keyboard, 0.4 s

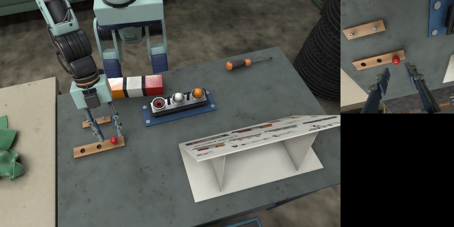R -214 636 305, 11 91 -39, 96 0 28, 45. Camera 720, -3 86 50, 100 4 0

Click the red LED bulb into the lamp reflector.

> f4
